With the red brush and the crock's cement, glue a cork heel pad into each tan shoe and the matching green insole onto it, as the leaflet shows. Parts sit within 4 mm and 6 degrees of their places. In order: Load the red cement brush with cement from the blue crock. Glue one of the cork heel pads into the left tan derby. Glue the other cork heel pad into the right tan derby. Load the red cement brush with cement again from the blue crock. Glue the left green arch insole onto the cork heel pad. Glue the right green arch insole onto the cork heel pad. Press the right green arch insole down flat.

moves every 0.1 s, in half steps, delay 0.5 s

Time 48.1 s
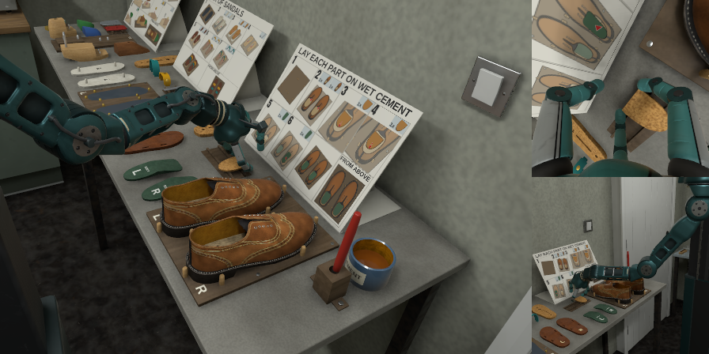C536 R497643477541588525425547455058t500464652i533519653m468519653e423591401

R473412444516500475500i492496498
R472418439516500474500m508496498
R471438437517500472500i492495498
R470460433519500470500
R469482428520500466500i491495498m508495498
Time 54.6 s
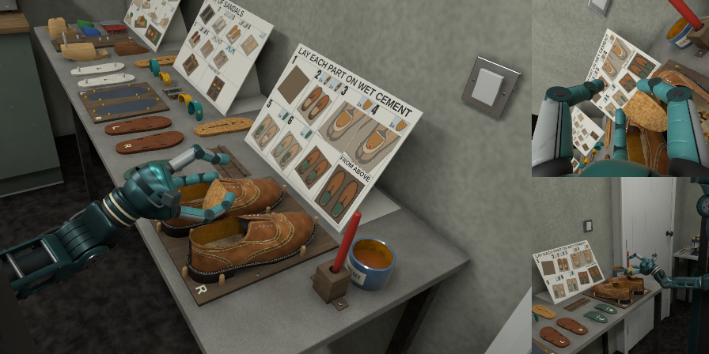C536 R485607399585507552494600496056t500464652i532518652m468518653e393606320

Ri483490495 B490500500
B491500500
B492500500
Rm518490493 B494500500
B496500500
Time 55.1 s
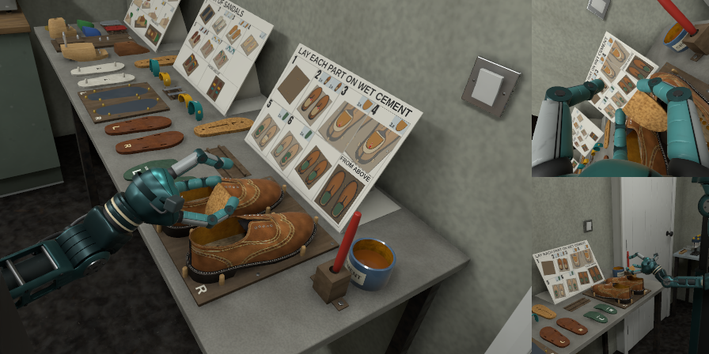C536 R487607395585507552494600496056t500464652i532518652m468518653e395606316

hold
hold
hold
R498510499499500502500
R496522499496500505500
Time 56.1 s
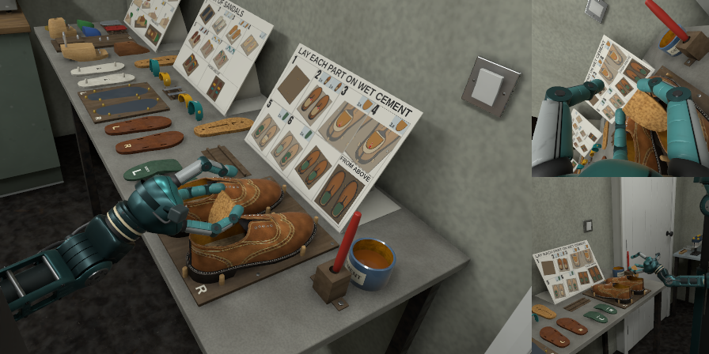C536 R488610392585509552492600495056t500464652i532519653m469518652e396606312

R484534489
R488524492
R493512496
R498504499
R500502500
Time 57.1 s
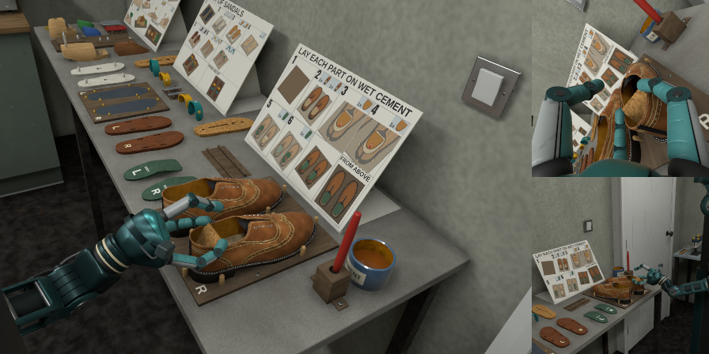C536 R483625389584514552489599493056t500464652i532518653m469518652e397605311

Rt500491500i489494495m510494496
Ri491495495m508495496
Ri493496496m507496497
Ri494497497m506496497
Ri496498498m505497498
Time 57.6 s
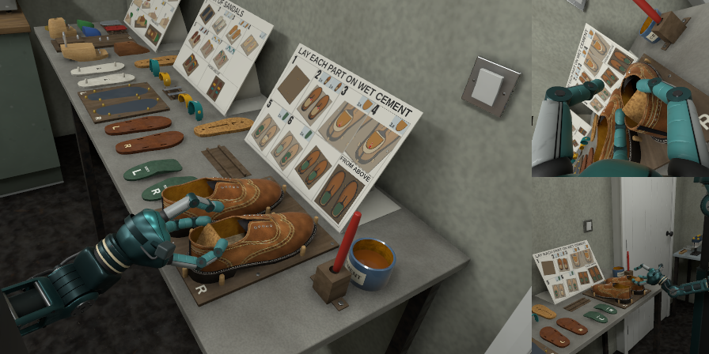C536 R483625389584514552489599493057t500463652i531518652m468518653e396605311

Ri497498499m504497498
Ri498499500m503498499
Ri499500501m502499500
Ri501500501m501500500
Ri501501501m500500501
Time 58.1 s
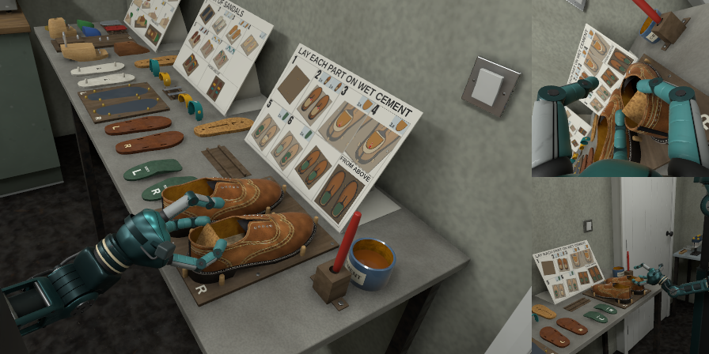C536 R483625389584514552489599493063t500455652i532518650m467519651e396605311

Ri502501501m499501501
Ri503501501m498501501
Ri503502500m497502500
Ri504502500m496502500
Rm496502500
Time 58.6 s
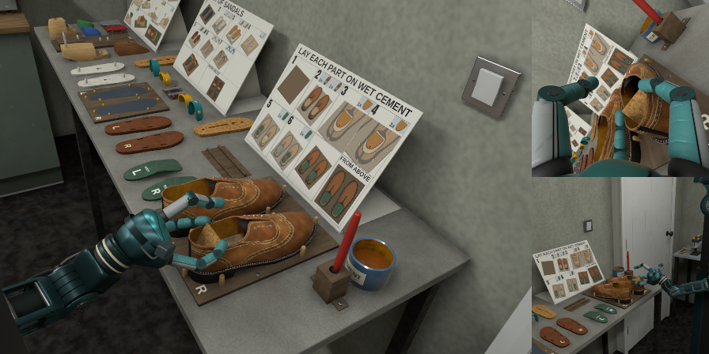C536 R483625389584514552489599493065t500455652i534520651m466519651e396605311

hold
hold
R500498500
R500488500
R500476500499502502500t500503500i498499500m502499500
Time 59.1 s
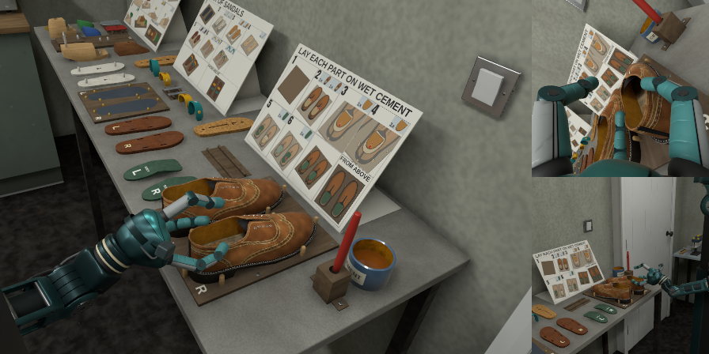C536 R483625389584514552489599493071t500455652i538522652m463522652e396605311

R502464499497504510500t500508500i493496500m507496500
R506456500495504515500t500512500i490494500m510494500
R508458502494506525500t500512500i490494500m510494500
R509468505493506531500t500512500i490494500m510494500
R508476507490506533500t500510500i490494500m510494500
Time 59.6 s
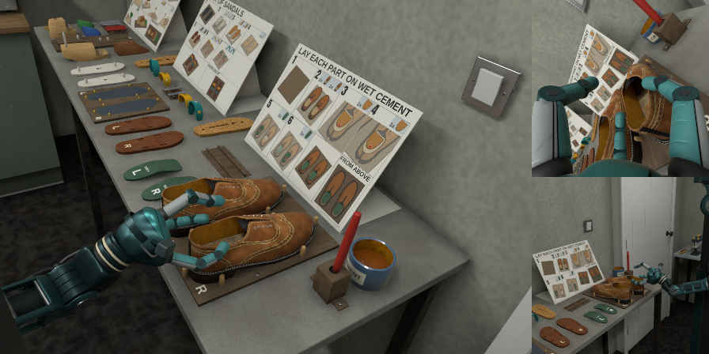C536 R484623389585514551488599493072t500455652i538522652m462522652e396605310

R508478507491506531500t500502499i497498499m503498499
R508480507491506529500t500506498i492496497m508496497
R509482505491506529500t500502500i498499500m502499500
R511482503491508531500t500503500i497498500m503498500
R511482503490508534500t500505498i494496498m506496498
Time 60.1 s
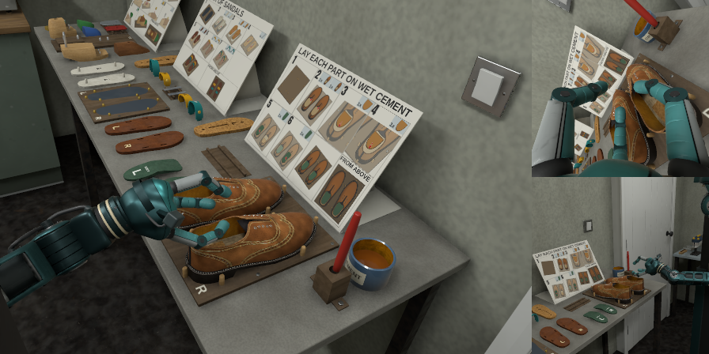C536 R486614389581536546465593488039t500473652i525514652m475514652e395604307

R513480506489508536500t500499501i501501501m499501501
R512480508487506538500t500503499i497498499m503498499
R512480508487506538500t500498502i503502502m497502502
R512478508489506538500t500501500i498499500m502499500
R512478508489508536500t500498501i502501501m498501501
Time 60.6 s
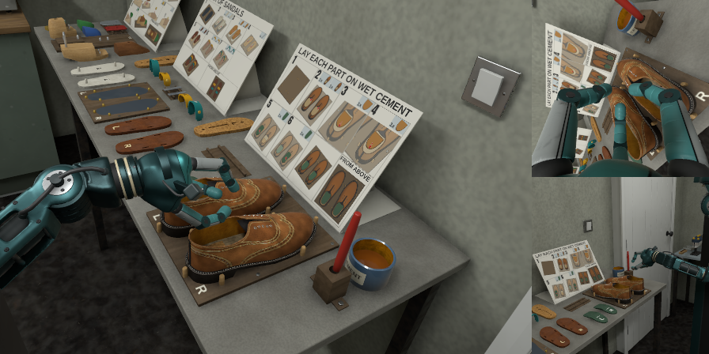C536 R488609390571560537441579485027t500478651i519511651m481511651e400606314

R517478505489508536500i502501501m498501501
R525480501489510536500
R546484493490516533500
R569486485491520529500
R593488476494526525500
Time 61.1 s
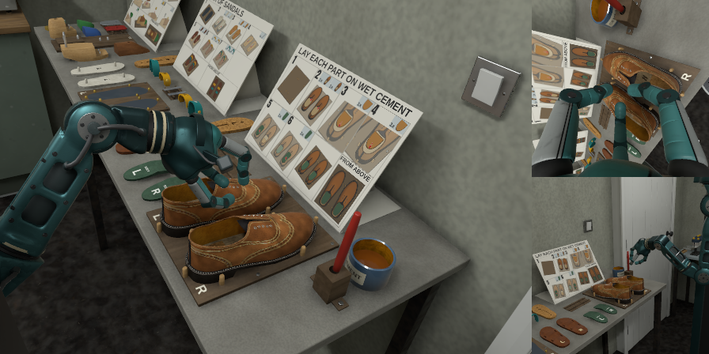C536 R491604392549583527417554483026t500478652i518510651m482510651e416608335

R605490471496528522500
R610492468496528520500
R610490468494528519500
R607490471494528519500
R598492473495526517500
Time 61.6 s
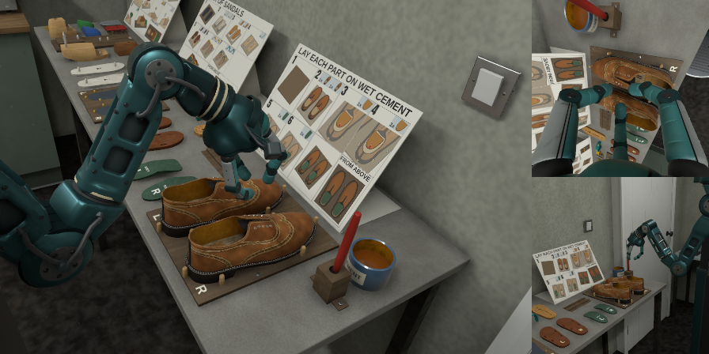C536 R505600389526595515404527494029t500477652i520512652m480512652e439600352

R575494481497520511500
R550496488498514506500
R523498494
R504500499500502500500
hold
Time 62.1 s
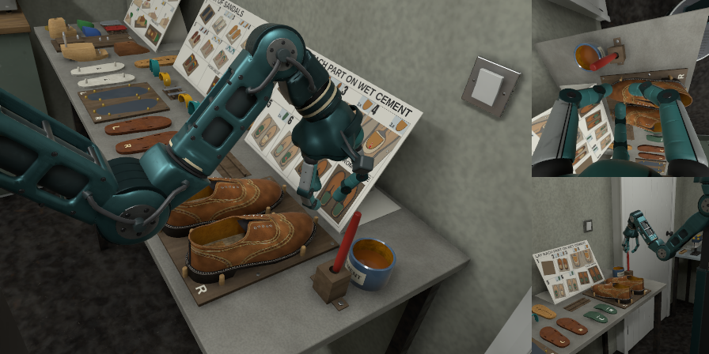C536 R532598381509599506402508517030t500477652i520512652m480512652e463583357

hold
R504500499499500504500
R510500501497500510500
R518502501495500517500
R521510500494500521500
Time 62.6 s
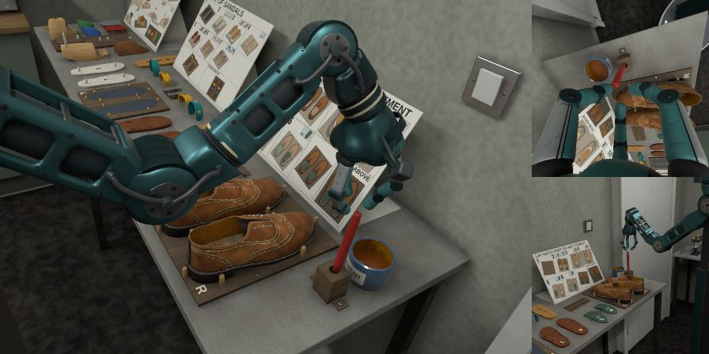C536 R538598379506600504403505523030t500477652i520512652m480512652e469578357

R515528500495500517500
R506548500497500510500
R498570499499500504500
R492582500t500502500i498499500m502499500
R489580501t500502499i496498498m504498498
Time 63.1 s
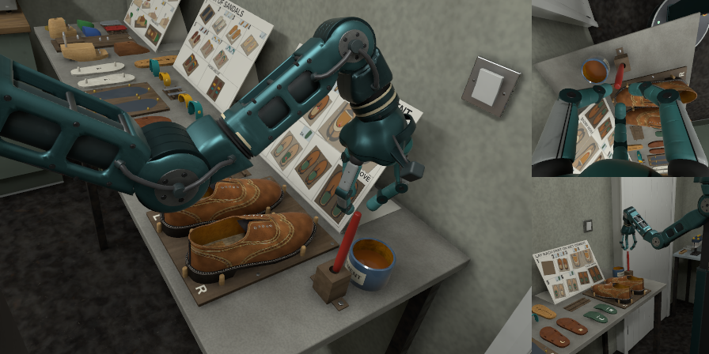C536 R541599379495600501403495523030t500477652i520512652m480512652e474571358

R492570500t500508497i489493495m511493495
R496550499t500501500i498499500m502499500
R498532499t500506498i493496497m507496497
R498514499t500497502i504503503m495503503
Rm496502502
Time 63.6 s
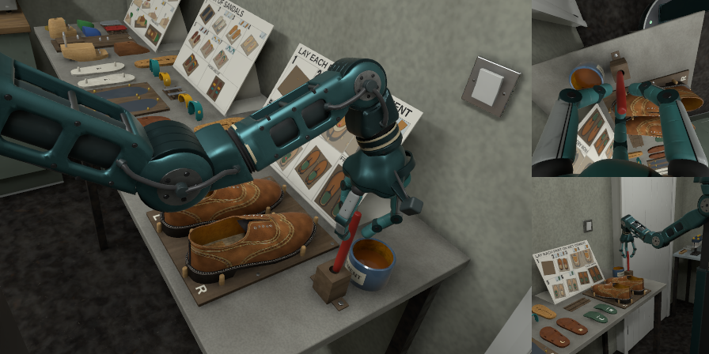C536 R541616379490600500403490523027t500478652i519511652m481511652e472575357

Ri505503503m495503503
Rt500501501i500500501m500500501
Rt500504500i496498500m504498500
Rt500505500
Rt500505500i495497500m504497500
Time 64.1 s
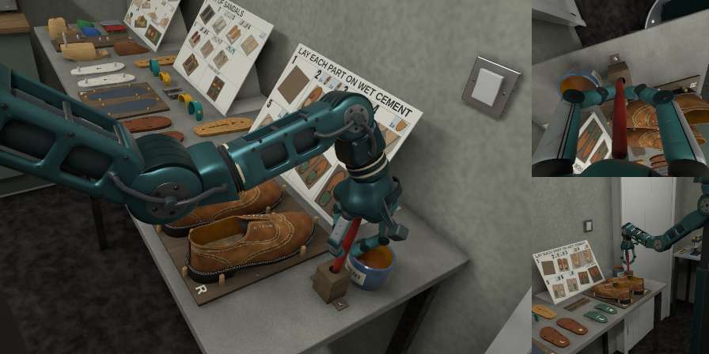C536 R540624379490600500403491523020t500481652i515509652m484509651e470577356

Rt500505500i496497500m504498500
Rt500501500i498499500m500500501
Rt500509495i488493493m512493493
Rt500518490i477487484m523487484
Rt500525484i470483475m530482475
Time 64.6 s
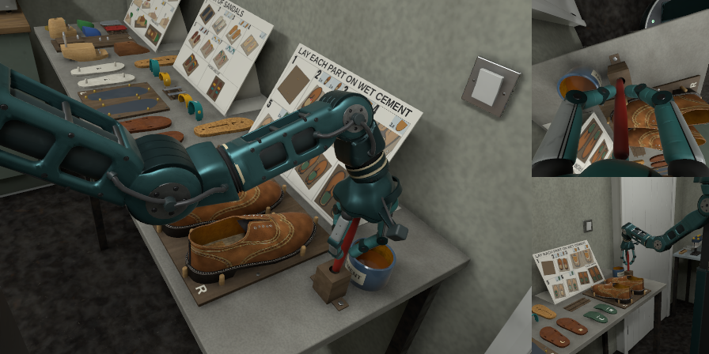C536 R540624379491600500403491523015t500484653i513508653m486508652e470577356

Rm529483477
Rt500523485i472484477
Rt500523486i472484478
hold
hold
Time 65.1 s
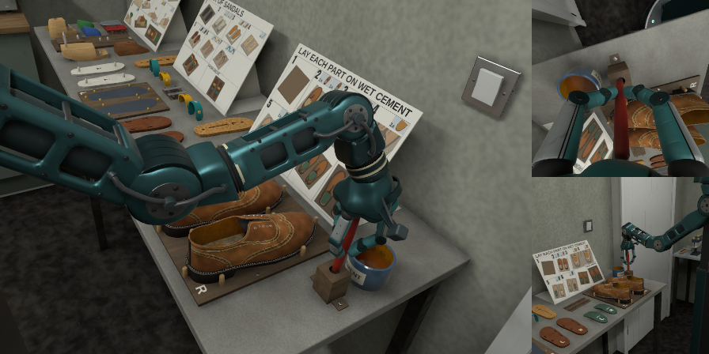C536 R540624379491600500403491523010t500487652i511506652m488507652e470577356

hold
hold
hold
hold
R502486501
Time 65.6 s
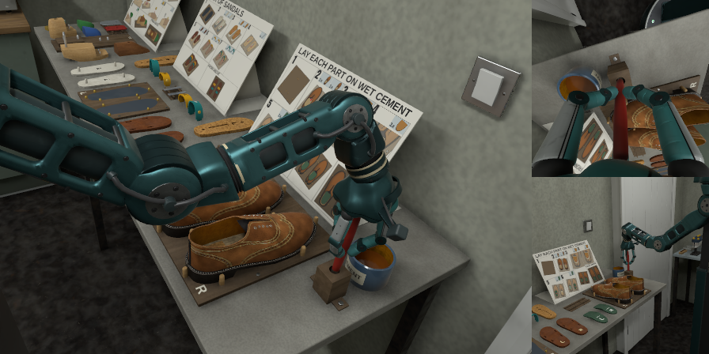C536 R540624379491600500403491523009t500487652i511506651m489507651e470577356

R504470501
R506444502
R506430502
R508432507502504494500
R511448512504510487500
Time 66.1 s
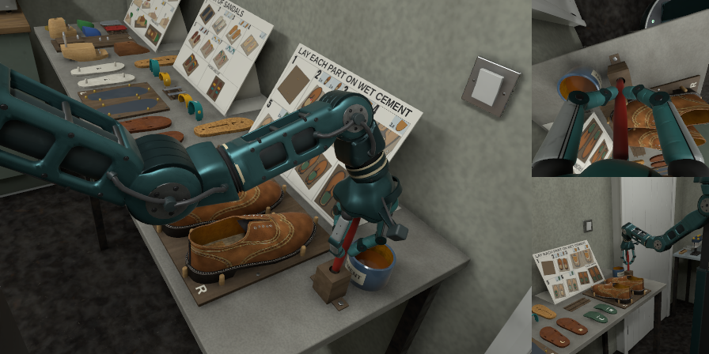C536 R540623379491600500403491523009t500487652i511506651m489507651e470577356

R513468519507514477500
R515486521509518471500
R512496522509520469500
R512496522509518469500
R510498516507514477500
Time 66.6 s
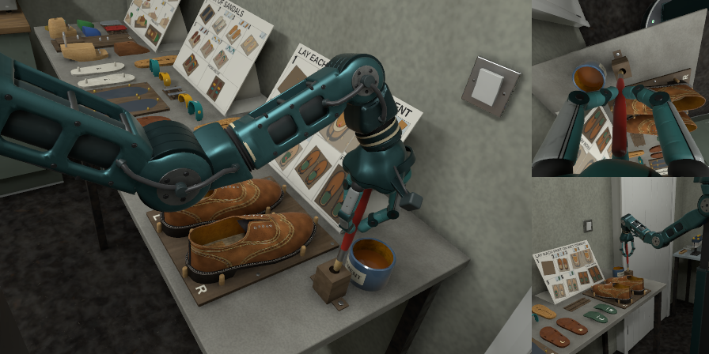C536 R543608380495600501404495527009t500487651i511506651m488507652e473573358

R507498511505508485500
R505500506502504492500
hold
hold
hold
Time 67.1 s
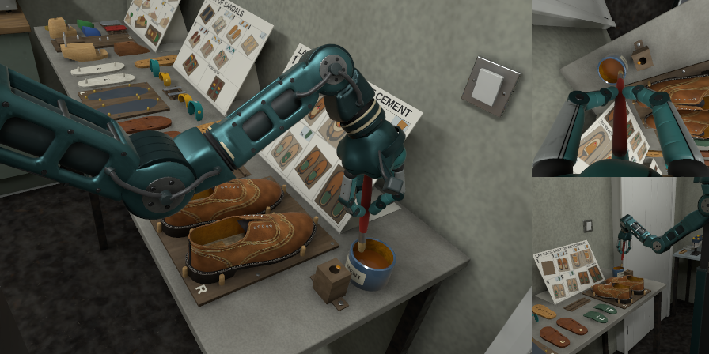C536 R547605386521597508410516541009t500487651i511506651m488507652e466579360

R500506500
R501516502502500501500
R505534504
R509550505
R513558506
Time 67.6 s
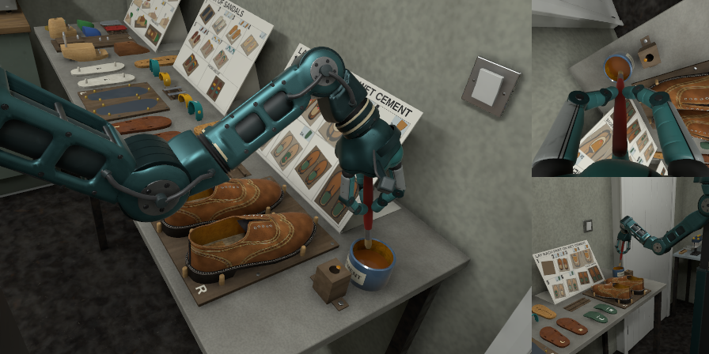C536 R548606387525597508412519543009t500487651i511506651m488507652e465580360

R513556506
R511544503
R506528502
R504512501
R500502500
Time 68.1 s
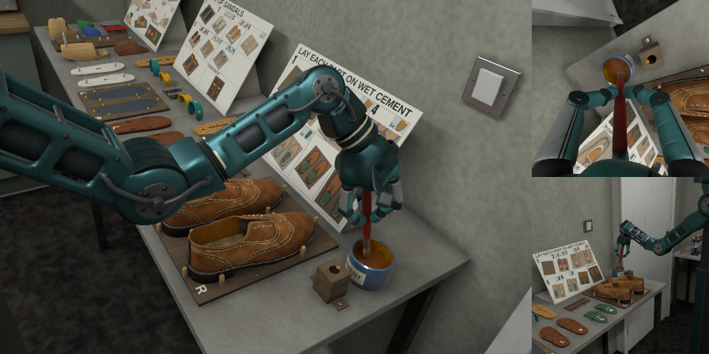C536 R549615388524597509412518543009t500487651i511506651m488507652e465581359

R498490499
R494480498
R490462497
R485448495
R481438494
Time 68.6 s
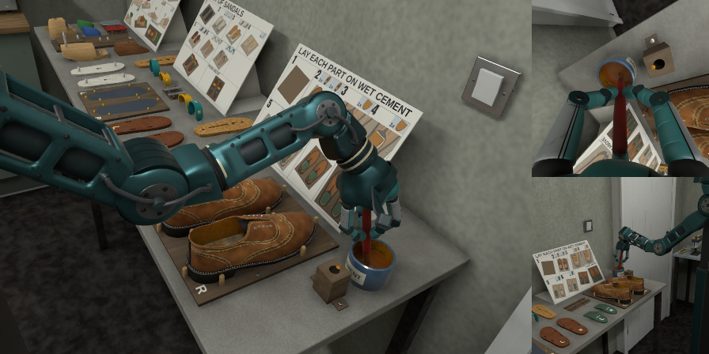C536 R551622389524597509412518543009t500487651i511506651m488507652e465581359

R476434497500498500500
R461438505498492501500
R443446516496486501500i472485478m529483477
R425456528496478501500i472485478
R413462532494472500500i472485478
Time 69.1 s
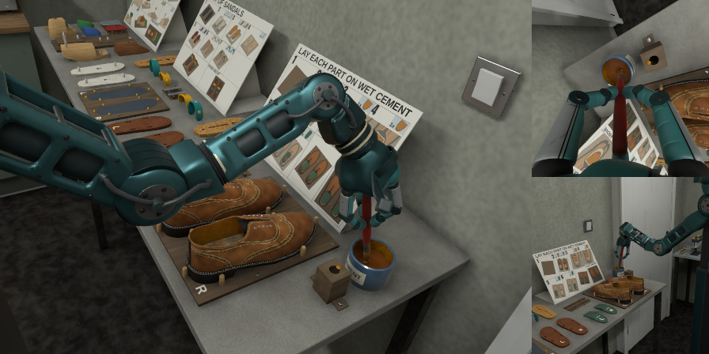C536 R548612388525597509412518543009t500487651i511506651m488507652e464581359

R406468536493470502500i472485478
R403474538493470502500i472485478
R401482539493468502500i472485478
R401492539493468502500i472485479
R401498539493468502500i472485479
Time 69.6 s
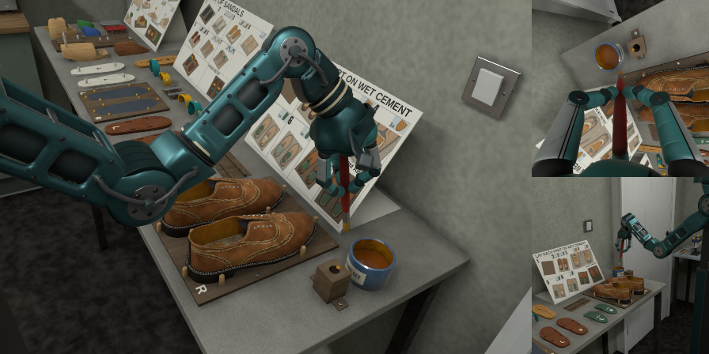C536 R532598392523597510406520529009t500487651i511506651m488507652e459585362

R398500540494468500500i472486479
R398504540496468501500i472486479
R401506539495468503500i472486479
R401510539493468502500i472486479
R403514540493470502500i472486479
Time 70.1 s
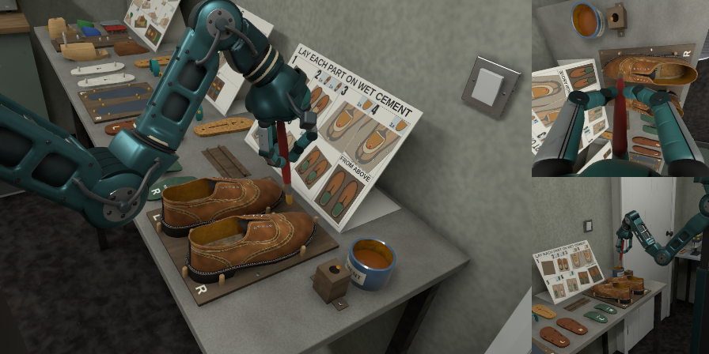C536 R507594402520597510402520501009t500487651i511506651m488507652e447590366

R406518536493470502500i472486479
R415518533496472501500i472486479
R436512525498480501500i472486479
R459508517498488501500i472486479
R481504509i472486479
